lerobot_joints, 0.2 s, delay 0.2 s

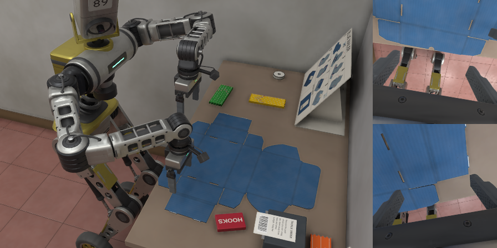R joints 87 50 -86 98 -90 91 -134, 463 -232 96, -1 4 -100, 2 -100 -4, 110. L joints 105 8 -85 87 105 -98 81, 402 -34 219, 0 0 -100, 0 -100 0, 110. Torso joints 348. Base. Camera 833 -992 985, -32 71 -63, 91 41 -1
{"right_j1.pos": 87.2, "right_j2.pos": 50.2, "right_j3.pos": -85.7, "right_j4.pos": 97.7, "right_j5.pos": -89.6, "right_j6.pos": 91.3, "right_j7.pos": -133.8, "right_grip.pos": 100, "left_j1.pos": 105.5, "left_j2.pos": 7.8, "left_j3.pos": -84.8, "left_j4.pos": 86.6, "left_j5.pos": 105.0, "left_j6.pos": -97.9, "left_j7.pos": 80.6, "left_grip.pos": 100, "t1.pos": 348.4, "forward.pos": 0.0, "left.pos": 0.0, "turn_left.pos": 0.0}

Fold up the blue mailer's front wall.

{"right_j1.pos": 89.7, "right_j2.pos": 48.6, "right_j3.pos": -88.7, "right_j4.pos": 97.1, "right_j5.pos": -89.9, "right_j6.pos": 91.2, "right_j7.pos": -133.7, "right_grip.pos": 100, "left_j1.pos": 105.7, "left_j2.pos": 7.8, "left_j3.pos": -84.7, "left_j4.pos": 86.5, "left_j5.pos": 105.2, "left_j6.pos": -98.1, "left_j7.pos": 80.5, "left_grip.pos": 100, "t1.pos": 346.7, "forward.pos": 0.0, "left.pos": 0.0, "turn_left.pos": 0.0}
